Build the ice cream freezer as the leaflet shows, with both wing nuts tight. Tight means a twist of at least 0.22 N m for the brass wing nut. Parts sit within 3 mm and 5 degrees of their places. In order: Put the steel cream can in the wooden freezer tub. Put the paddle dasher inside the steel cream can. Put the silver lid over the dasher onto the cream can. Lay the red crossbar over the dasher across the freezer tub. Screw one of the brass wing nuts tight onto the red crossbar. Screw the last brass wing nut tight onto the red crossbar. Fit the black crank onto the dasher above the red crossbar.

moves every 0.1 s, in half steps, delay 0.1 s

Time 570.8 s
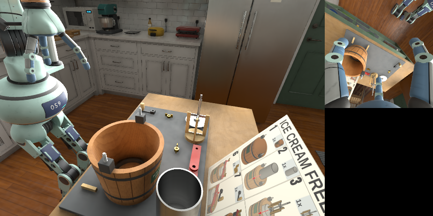C532 R424540372500600499525501597142t500418647i571541647m429541647e367450431

hold
B504498500
B513493499
B525487497
B537481496
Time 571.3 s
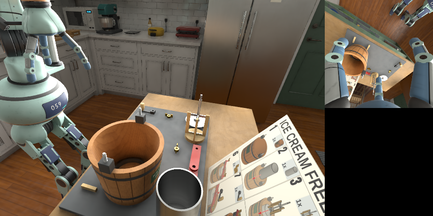C532 R427540368501600499525501597142t500418647i571541647m429541647e371450427

B546476496
B552472496
B553472495
B551473495
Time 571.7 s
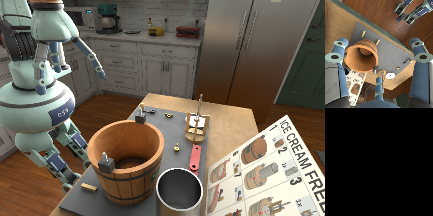C532 R445540350500600499526501597142t500418647i571541647m429541647e389450410

B547475496
B538480496
B528485497
B516491498
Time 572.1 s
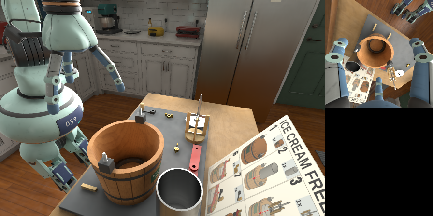C532 R458541336500600500527501596142t500418647i571541647m429541647e401450398

hold
hold
hold
hold
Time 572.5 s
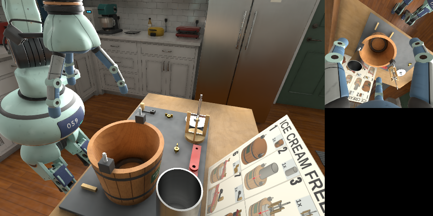C532 R459540335500600499527501596142t500418647i571541647m429541647e404450395

hold
hold
hold
R511506494500504500500t500503500i497498500m503498500
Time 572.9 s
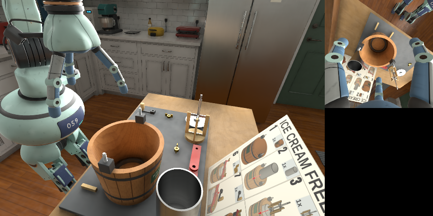C532 R459540334500600499527501596142t500418647i571541647m429541647e404450395

R525516486500508500500t500512500i490494500m510494500
R548530475500512500500i490494500m510494500
R567540465500516500500t500505501i496498501m504498501
R582550458500522500500t500513502i482490503m518490503
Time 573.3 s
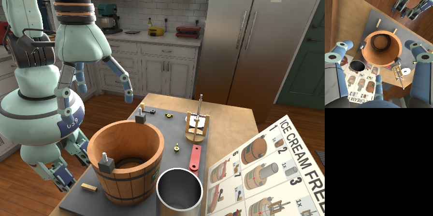C532 R467545330500600499534501594125t500429647i561535647m439535647e409452391

R591558452500526500500t500499499i498499499m501499499
R593560449499526499500t500499498i500500498m500500498
R596560449499526499500t500498499i501500499m500500499
R595558451500526497500t500500499i504502499m496502499
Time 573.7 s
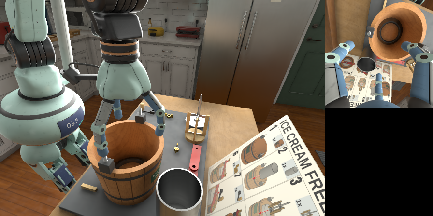C532 R489558319499600500553501585118t500431647i557533647m443533647e429467374

R595560451500526497500
R588556452499524499500t500499500
R574546461499520499500
R554532472499514499500
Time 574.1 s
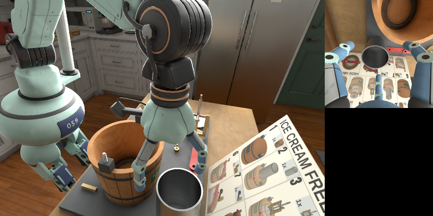C532 R506569310499600500566500575121t500431646i559534647m440534647e441483365

R534520483499508499500
R517510492499504499500
hold
hold
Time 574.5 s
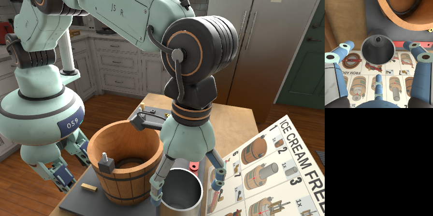C532 R512573307499600500570500571122t500431647i559534647m440534647e447494361

hold
R499512499t500506500i496498500m504498500
R499526499
R499542499i496498500m504498500
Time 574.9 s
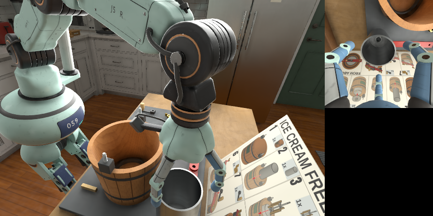C532 R512575306500600500570500571117t500434647i558533647m442533647e447494361

R499550499t500502500i496498500m504498500
R497546500i496498500m504498500
R500532500t500497500i496498500m504498500
R500516500i496498500m504498500
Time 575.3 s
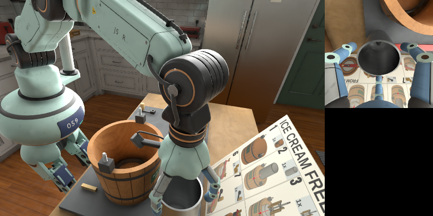C532 R512584306500600500570500571108t500437647i553531647m446531647e448497360

R500506500t500497500i496498500m504498500
Ri496497500m504498500
Ri496497500m504498500
Ri496497500m500499500
Ri499500500m499500500
Rt500511500i492496500m508495500
Rt500520500i481489498m521488498
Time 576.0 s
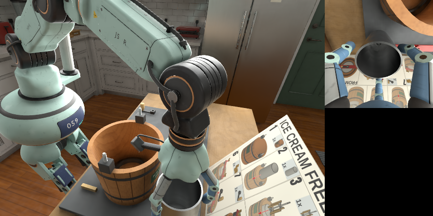C532 R512585306500600500570500572104t500433647i548527647m450529647e448498360

Rt500528498i469482493m532482494
Rt500524497i469482492m533482492
R500496500i469483492
R500484500
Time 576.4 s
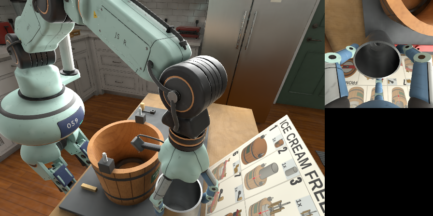C532 R512585306500600500570500571092t500443647i545525646m453527647e448498360

R500466500
R500440500t500523498
R500412500
R500392500
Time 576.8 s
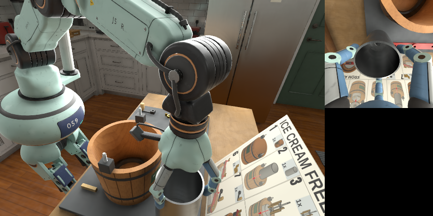C532 R512573306500600500570500571092t500443647i545525646m453527647e447494361

R499382501500502500500
R494380506
R490378510
R479386518
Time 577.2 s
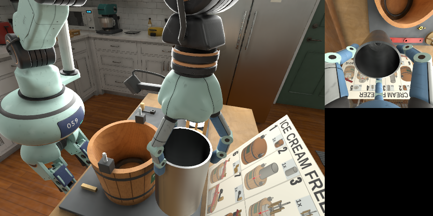C532 R511547307500600499571500571092t500443647i545525646m453527647e444488363

R466402531
R448428549
R432460565
R421492573
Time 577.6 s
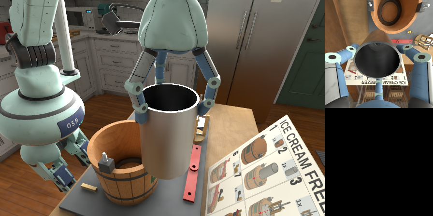C532 R500532317500600499571500571092t500443647i545525646m453527647e433471373

R415516579501502501500i468484492m531481493
R416538578
R425552569
R443564551
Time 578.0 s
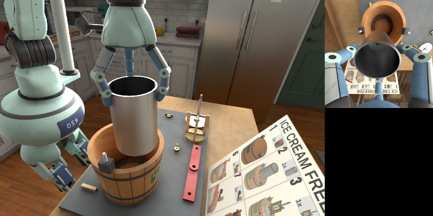C532 R485538331500600499571500570092t500443647i544525647m453527647e421458384

R465568532
R486554514
R496540504500502500500
R500518500
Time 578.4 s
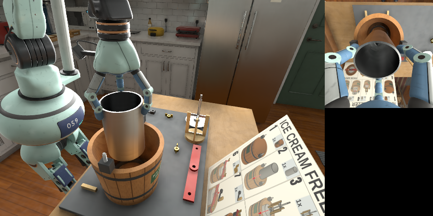C532 R478552337500600500572500570092t500443647i544526647m453526647e417455388

hold
R500498500
R500498500
R500500500
R500510500
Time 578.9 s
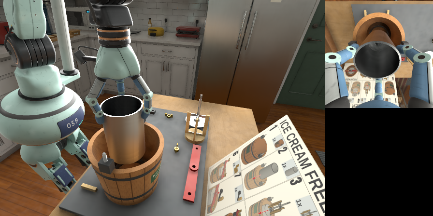C532 R478553337500600500572500570092t500443647i544526647m453526647e417456388

R499524501
R500542503
R500554503501500501500
R501560501i469483492m533482492
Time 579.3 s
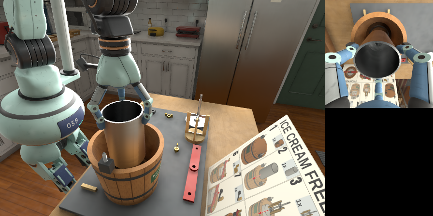C532 R478561338500600500572500570092t500443647i544526647m453526647e420458386

R501562501
R500556503
R499550501
R499538501
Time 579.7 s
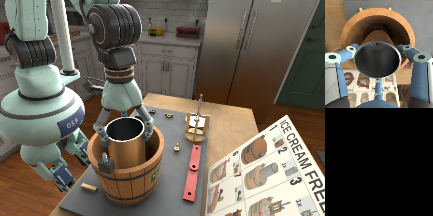C532 R479574338499600500572500570092t500443647i544525647m453527647e425461382

R499530501
R500524500
R499520499
R499510499
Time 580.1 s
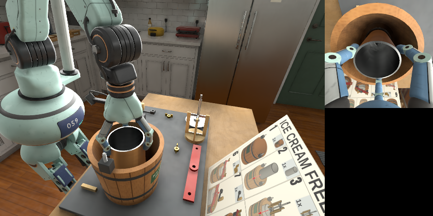C532 R479581338500600500572500570092t500443647i544525647m453527647e427463380

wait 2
R500502500t500517499i476488495m525486496
Rt500506500i492496500m509495500
Rt500499500i501500500m499500500
Rt500497500i502501500m497501500
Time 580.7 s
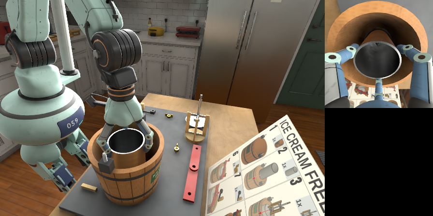C532 R478582338500600500572500570094t500443647i546526647m452528647e427464380

Rt500495500i504502500m496502500
Rt500492500i509506500m493504500
Rt500496500i510506500m494503500
Rt500499500i506503500m497502500
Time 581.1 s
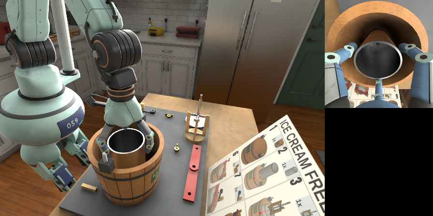C532 R478582338500600500572500570110t500435647i554531647m446531647e428464380

Ri501500500
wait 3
R500498500
R500488500
R500478500
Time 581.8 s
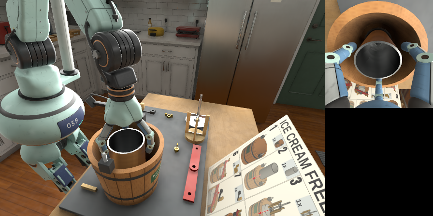C532 R478581338500600500572500570110t500437647i555531647m445532647e427464380

R500464500
R500454500
R500458500
R501472501
